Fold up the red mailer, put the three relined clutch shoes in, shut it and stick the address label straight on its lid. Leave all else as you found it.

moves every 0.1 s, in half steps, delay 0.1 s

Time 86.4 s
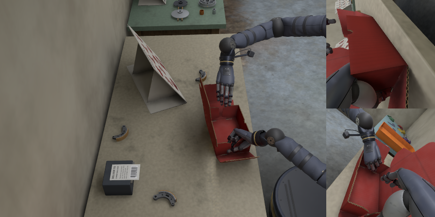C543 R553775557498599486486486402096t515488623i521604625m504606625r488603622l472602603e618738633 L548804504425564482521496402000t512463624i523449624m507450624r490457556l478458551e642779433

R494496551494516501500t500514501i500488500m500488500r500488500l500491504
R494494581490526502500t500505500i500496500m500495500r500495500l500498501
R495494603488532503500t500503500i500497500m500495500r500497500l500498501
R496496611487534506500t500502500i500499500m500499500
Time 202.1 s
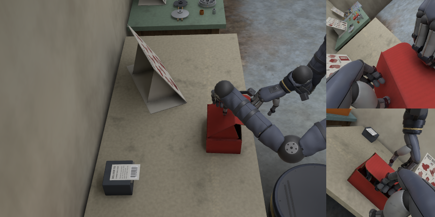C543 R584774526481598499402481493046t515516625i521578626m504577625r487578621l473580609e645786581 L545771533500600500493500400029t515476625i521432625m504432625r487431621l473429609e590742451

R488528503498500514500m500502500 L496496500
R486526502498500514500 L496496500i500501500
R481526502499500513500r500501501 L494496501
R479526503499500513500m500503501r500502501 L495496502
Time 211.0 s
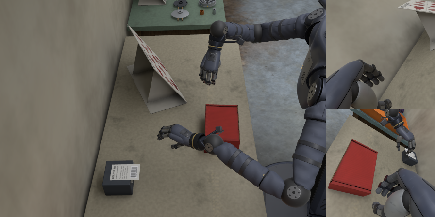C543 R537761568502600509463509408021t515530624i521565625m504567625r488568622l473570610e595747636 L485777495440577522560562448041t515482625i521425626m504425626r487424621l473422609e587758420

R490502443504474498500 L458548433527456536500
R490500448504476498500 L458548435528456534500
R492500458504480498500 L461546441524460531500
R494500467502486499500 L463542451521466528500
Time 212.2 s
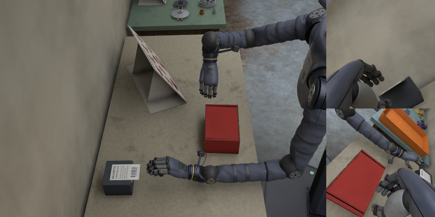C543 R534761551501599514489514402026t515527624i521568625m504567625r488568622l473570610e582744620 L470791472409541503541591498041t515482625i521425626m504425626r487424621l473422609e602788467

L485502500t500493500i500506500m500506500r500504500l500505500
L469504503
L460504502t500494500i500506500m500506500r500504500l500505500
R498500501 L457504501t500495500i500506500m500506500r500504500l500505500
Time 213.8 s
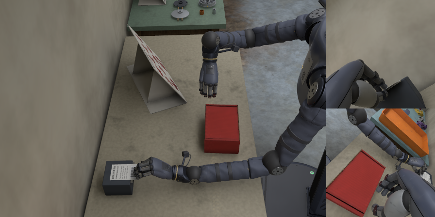C543 R534761551501599514489514402026t515527624i521568625m504567625r488568622l473570610e582744620 L454791472409540503540591498000t515462624i521447626m504447626r487447622l472448609e586782469

L500496500r501502499
L502490499r501503499
L502482499
L502474499
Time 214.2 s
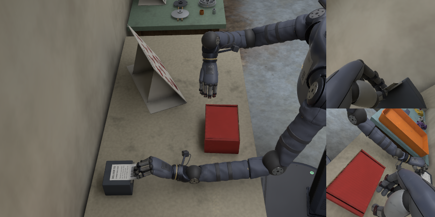C543 R534762551501599514489514402026t515527624i521568625m504567625r488568622l473570610e582744620 L454790472409541503541591498000t515460624i521448625m505448625r487449622l473451609e586783468

L502464499i500508497
L503456501r500502499
L503448501r500502499
L502444499
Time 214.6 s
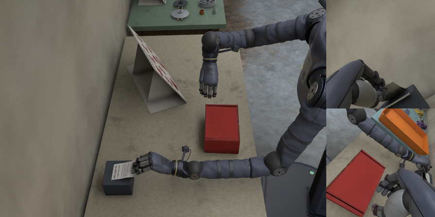C543 R534761551501599514489514402026t515527624i521568625m504567625r488568622l473570610e582744620 L455782472409541503541591498000t515459624i521449625m505448625r488453621l473451609e587783468

L504440498
L506440499
L506452499
L504466500
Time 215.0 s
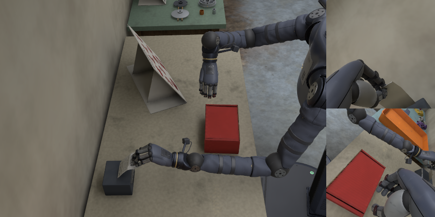C543 R534761551501599514489514402026t515527624i521568625m504567625r488568622l473570610e582744620 L456770472409541503541591498000t515459624i521449625m505448625r488453621l473451609e588783466

L503484501
hold
L500500500
hold
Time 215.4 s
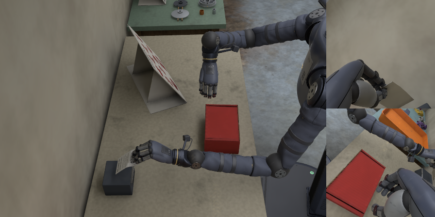C543 R534761551501599514489514402026t515527624i521568625m504567625r488568622l473570610e582744620 L456767472409541503541591498000t515459624i521449625m505448625r488453621l473451609e588783465

hold
hold
hold
Lt502489496
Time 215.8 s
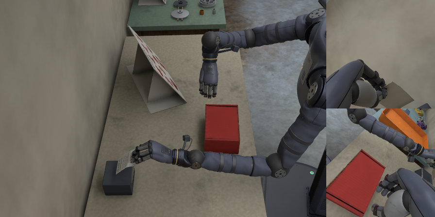C543 R534761551501599514489514402026t515527624i521568625m504567625r488568622l473570610e582744620 L456767472409541503541591498000t515459624i521449625m505448625r488453621l473451609e588783465

hold
hold
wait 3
L501498502
hold
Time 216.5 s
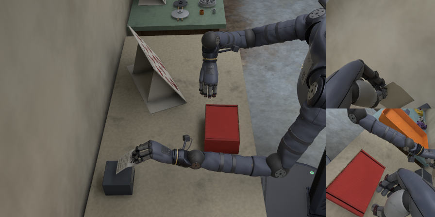C543 R534761551501599514489514402026t515527624i521568625m504567625r488568622l473570610e582744620 L456767472409541503541591498000t515459624i522449625m505448625r488453621l473451609e587783465

Le500498489
Le500498485
Le500496480
Le500494470
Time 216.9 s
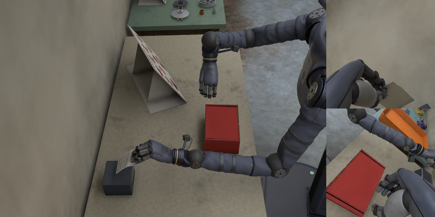C543 R534761551501599514489514402026t515527624i521568625m504567625r488568622l473570610e582744620 L456767473409541503541591498000t515459624i522449625m505448625r488453621l473451609e587783465

L500500500501500502500e497490449
Le494480417
Le490466388
Le482452366
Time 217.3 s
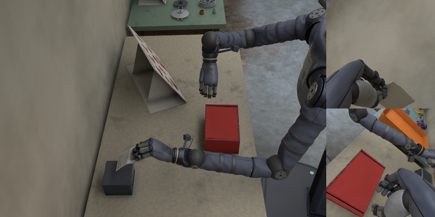C543 R534761551501599514489514402026t515527624i521568625m504567625r488568622l473570610e582744620 L456764474407537505537593497000t515459624i522449625m505448625r488453621l473451609e587782463

Le476438356
Le469424356
Lt502490496i499509496e468420377
L500524485500496489500
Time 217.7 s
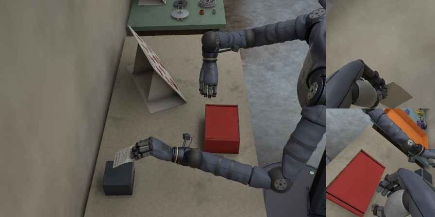C543 R534761551501599514489514402026t515527624i521568625m504567625r488568622l473570610e582744620 L456765473408538503538592498000t516459624i522449625m505448625r488453621l473451609e584774443

hold
hold
hold
hold
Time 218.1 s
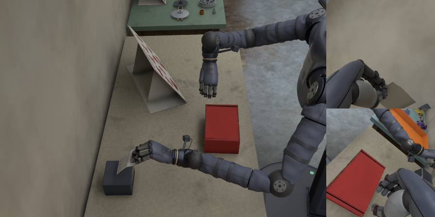C543 R534761551501599514489514402026t515527624i521568625m504567625r488568622l473570610e582744620 L456767472409540503540591499000t516460623i522449625m505448625r488453621l473451609e581768435

L516496493
L535492485500502500500e526490465
L562490477
L584490476500504500500
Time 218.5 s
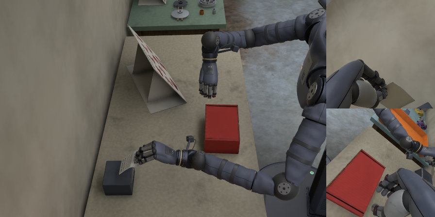C543 R534761551501599514489514402026t515527624i521568625m504567625r488568622l473570610e582744620 L461766470409540504540591499000t516460623i522449625m505448625r488453621l473451609e584768432

L602498484
L610502491
L616508499
L615512504
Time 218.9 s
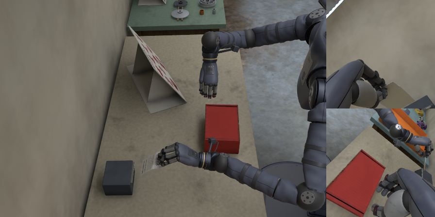C543 R534761551501599514489514402026t515527624i521568625m504567625r488568622l473570610e582744620 L483766467409541505541591498000t516460623i522449625m505448625r488453621l473451609e600764419

L617514508
L614512511
L606510523
L595506541
